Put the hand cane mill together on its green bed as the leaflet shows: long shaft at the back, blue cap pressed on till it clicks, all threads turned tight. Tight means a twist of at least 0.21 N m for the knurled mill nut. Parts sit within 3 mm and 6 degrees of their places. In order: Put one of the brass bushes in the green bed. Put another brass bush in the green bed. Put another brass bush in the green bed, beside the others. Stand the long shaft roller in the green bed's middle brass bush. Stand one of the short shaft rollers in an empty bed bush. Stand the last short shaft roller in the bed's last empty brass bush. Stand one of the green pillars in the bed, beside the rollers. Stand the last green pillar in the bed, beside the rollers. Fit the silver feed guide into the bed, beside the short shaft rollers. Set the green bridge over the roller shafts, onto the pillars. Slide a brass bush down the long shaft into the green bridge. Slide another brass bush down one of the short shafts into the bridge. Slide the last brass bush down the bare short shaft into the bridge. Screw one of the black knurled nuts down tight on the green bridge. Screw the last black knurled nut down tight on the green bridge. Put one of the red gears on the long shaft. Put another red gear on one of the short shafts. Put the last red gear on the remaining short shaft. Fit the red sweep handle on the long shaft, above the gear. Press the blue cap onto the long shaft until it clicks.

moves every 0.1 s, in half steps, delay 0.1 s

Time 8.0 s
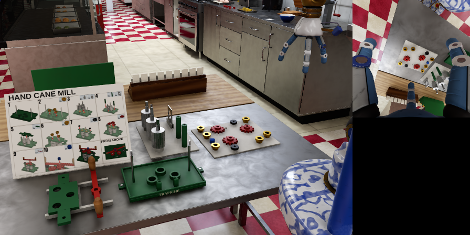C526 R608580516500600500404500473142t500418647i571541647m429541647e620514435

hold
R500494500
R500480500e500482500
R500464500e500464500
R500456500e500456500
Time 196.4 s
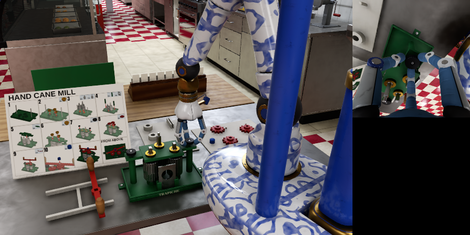C526 R510638485502600500527499404030t500478646i520513647m480511647e547508460

R501500502501588502500t500511494i482489490m518490490
R501500502501608502500t500519490i472485483m526485483
R502498503500614500500t500519489i472485482m526484482
R502498503500616500500t500519489i470485481m526484481
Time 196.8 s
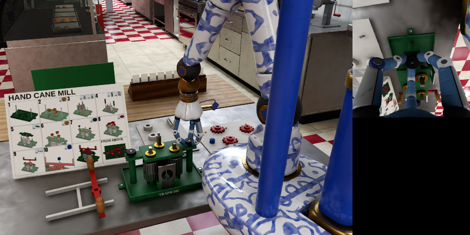C526 R510638485501600499461499408024t500482645i520510646m484510645e546508458

R503498501500616500500i470485480
R503498501500616500500
R502498499500616500500
R502498499500616500500
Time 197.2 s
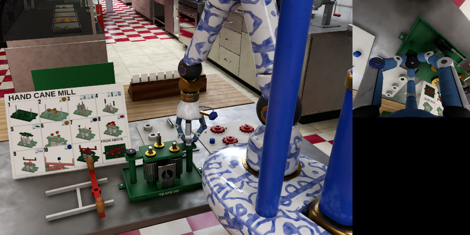C526 R511638485500600498404499472023t500482644i520510646m484509645e545508456

R502498499500616500500
R502498499500616500500
R502498499500616500500e489498481
R499498498500616500500
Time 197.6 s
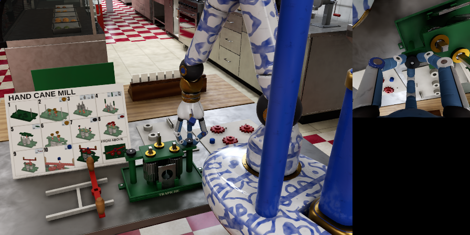C526 R511638485499600499418500557023t500482644i519510645m484509645e543508454

R499498498500616500500
R499498498500616500500
R499498498500614500500t500520489m527487482
R499498498500614500500
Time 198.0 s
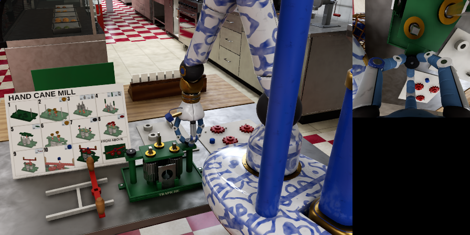C526 R511638484498600500493500600023t500481644i519510645m483508645e541508450

R497498499500616500500
R497498499502616499500
R498498501502616499500
R497498502500616500500
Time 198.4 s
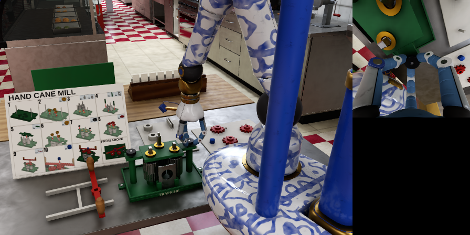C526 R511639484499600501565499576023t500481644i519510645m483509645e538508447

R497498502500616500500e475508474
R497498502500616500500
R498498504500616500500t500515493i477488487m521489488
R498498504502616499500t500505498i491496497m507496497
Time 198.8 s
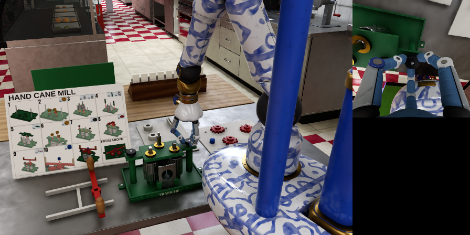C526 R510639484501600501600499497023t500482644i519510645m483509645e532510442

R499498503502606499500t500499500i501500500m500499500
R499498503500566500500t500498500i501500500m499500500
R499500503500522500500i501500499m499500499
R500500500t500498500i501501499m499500499
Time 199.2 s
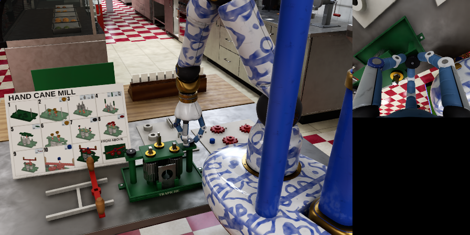C526 R510638485501600500572499431028t500480645i521511646m481511646e527512437

R500500500500500500500
R500498500500492500500t500499500
R502496499500450500500
R502494496500406500500i499499500
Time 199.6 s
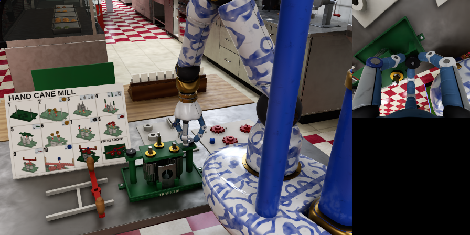C526 R510638485501600501573499432030t500478645i522512645m480511646e527512437

R503494498500388500500i499499500
R502494499500384500500
R502494499500384500500
R502496499500386500500m499501500
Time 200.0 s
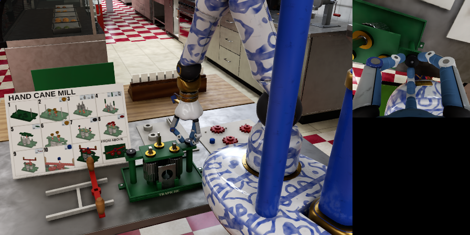C526 R510637484500600502599499516030t500478645i521511645m480510645e535509442

R503498501500386500500
R503498501500384500500
R503498501500384500500t500498501i501501501m499501501
R503500501500386500500t500497501m498501501
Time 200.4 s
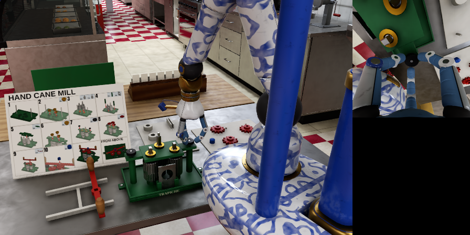C526 R511636484499600502550499587031t500478645i521511645m479511645e540507446

R501500502500386500500t500496501m498502501
R501500502500384500500t500497501i501501500
R501500502499384498500i501501500
R501500502499384498500
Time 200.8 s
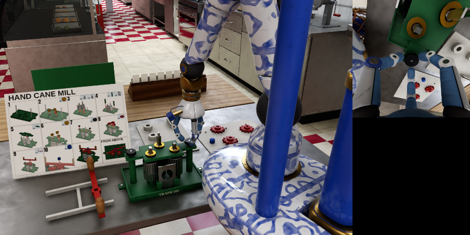C526 R511637485498600501475499597036t500474646i522512646m477513646e543507449

R499500503500384500500
R499498503500386500500
R499498503500386500500
R499500503500384500500
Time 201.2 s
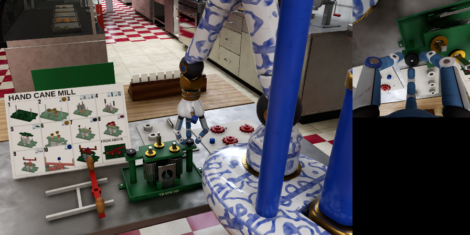C526 R511636485499600499409499541037t500473646i523513646m477513647e545507452

R498500501499384498500
R498500501499384498500
R498500501500384500500e497500507
R498502501500384500500
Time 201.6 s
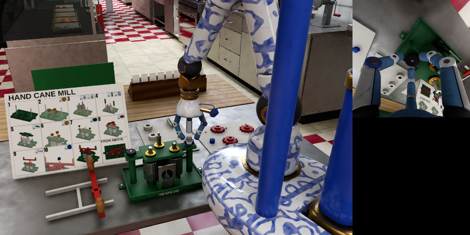C526 R511637485500600498411499455037t500473646i523513646m477513647e546507455

R497504499500384500500
R497506499500386500500t500502500i498499500m502499500
R499506498500386500500t500505500i496498500m504498500
R499506498500392500500
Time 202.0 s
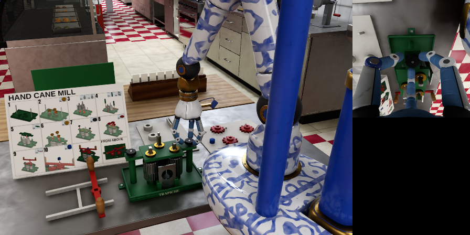C526 R510638485502600499489499401035t500475646i522513646m478513647e545508457

R499502498500438500500t500505500i496498500m504497500
R500500500501492502500t500502499i497498499m503498499
R501500502501548502500t500509496i487492494m513493494
R501500502500590500500t500515492i479487487m521488487
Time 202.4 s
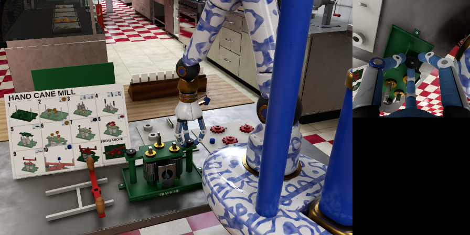C526 R510638485501600500520500402028t500480646i520512647m481511647e546508459

R501500502500608500500t500518490i474485483m525485483
R502500503500614500500t500520489i471485481m526484481
R501498502500616500500m526484481
R503498501500616500500i470484481
